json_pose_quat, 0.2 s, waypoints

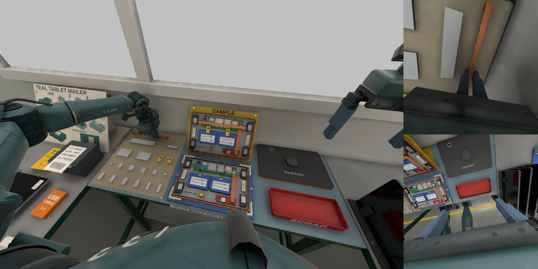R 386 -255 1058, 0 0 -100, 0 -100 0, 110. L 571 345 775, 21 0 -98, 98 0 21, 9. Base. Head 12 43. Camera 110 17 1266, 71 15 -69, 21 -98 0
{"right": {"position": [0.386, -0.255, 1.058], "rotation": [0.000, -1.000, 0.000, 0.000], "gripper": 0.110}, "left": {"position": [0.571, 0.345, 0.775], "rotation": [0.072, 0.702, 0.705, 0.074], "gripper": 0.009}, "base": [0.000, 0.000, 0.000], "head": [0.209, 0.758]}

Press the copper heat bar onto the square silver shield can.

{"left": {"position": [0.565, 0.339, 0.795], "gripper": 0.006}, "base": [-0.001, 0.000, 0.000]}
